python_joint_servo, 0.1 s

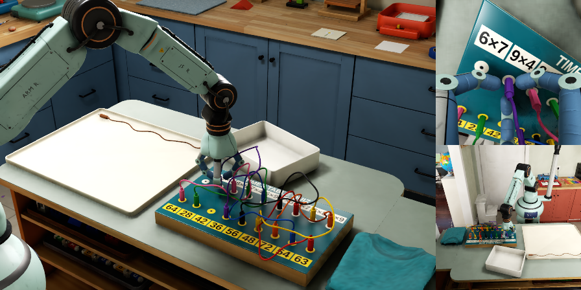R joints 28 38 88 7 45 57, 476 -260 854, 1 1 -100, 1 -100 -1, 24, tips 0 -20 130, 18 8 131, -19 8 131. Torso joints 248. Base. Camera -552 -984 1669, 71 50 -49, 57 -82 -2
arm.servo_j([0.484, 0.671, 1.537, 0.118, 0.794, 1.002])
arm.gripper.move(0.024)
arm.move_thumb(0.000, -0.020, 0.130)
arm.move_index(0.018, 0.008, 0.131)
arm.move_middle(-0.019, 0.008, 0.131)
torso.move(0.248)
base.move(0.000, 0.000, 0.000)

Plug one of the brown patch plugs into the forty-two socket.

arm.gripper.move(0.029)
arm.move_thumb(0.000, -0.023, 0.132)
arm.move_index(0.019, 0.011, 0.133)
arm.move_middle(-0.020, 0.011, 0.133)
